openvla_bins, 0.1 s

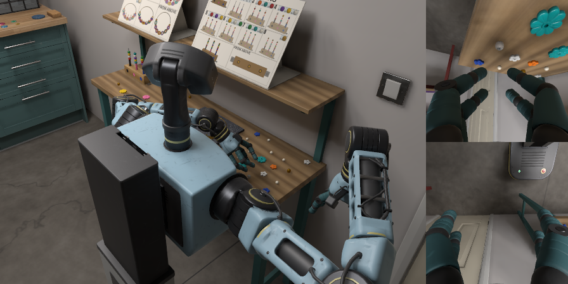R 297 182 839, -1 81 59, -67 -44 60, 112, tips 19 -66 131, 19 66 131, -19 66 131, -19 -66 131. L 133 76 1319, 69 70 21, 31 -55 78, 28, tips 18 22 131, 19 -22 131, -19 -22 131, -19 22 131. Base. Camera 1706, 1 -81 -58

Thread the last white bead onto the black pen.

128 128 128 128 128 128 255 128 128 128 128 128 128 128 128 128 128 128 128 128 128 128 128 128 128 63 128 128 128 128 128 128 128 128 128 128 128 128 128 124 128
